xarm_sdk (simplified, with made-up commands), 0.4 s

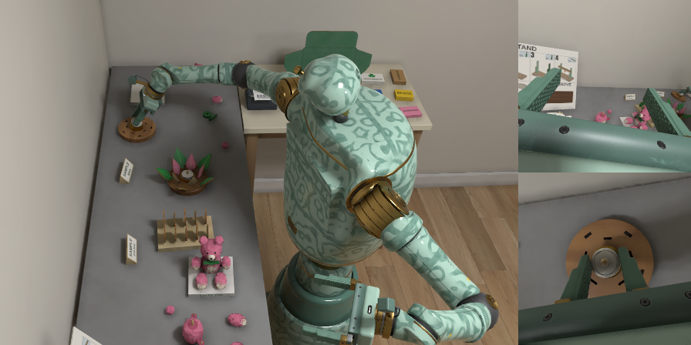R 457 -696 60, 53 -8 -84, -16 -99 -1, 36. L 329 424 411, 80 -59 -8, -59 -80 6, 110. Base. Camera 722 939 1363, -31 -65 -69, -93 37 7
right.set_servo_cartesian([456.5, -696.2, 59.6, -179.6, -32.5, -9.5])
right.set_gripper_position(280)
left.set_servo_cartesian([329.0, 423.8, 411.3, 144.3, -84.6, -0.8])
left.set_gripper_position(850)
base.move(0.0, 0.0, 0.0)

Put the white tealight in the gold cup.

right.set_servo_cartesian([457.5, -695.6, 50.4, -179.6, -36.9, -9.4])
right.set_gripper_position(205)
left.set_servo_cartesian([328.8, 423.9, 411.3, 144.2, -84.6, -0.6])
base.move(0.0, 0.1, 0.0)
